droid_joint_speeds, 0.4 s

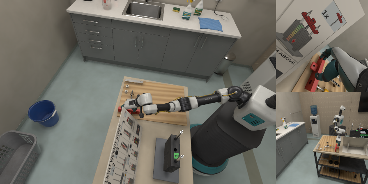R joints 67 39 52 -1 -83 19, 566 -666 103, -14 -10 -99, 63 -78 -1, 56, tips 15 11 124, 24 83 125, 6 82 125, -10 40 66, -21 39 60. Torso joints 201. Base. Camera 956 -309 1048, -48 -36 -80, -68 73 7

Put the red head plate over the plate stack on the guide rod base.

[0.03, -0.03, -0.17, -0.08, 0.14, 0.08, 0.41, 0.000, 0.000, 0.000, 0.000, 0.000, 0.000, 0.000, 0.000, 0.000, 0.000, 0.000, 0.000, 0.000, 0.000, 0.000, 0.000, 0.000, 0.000, 0.000]
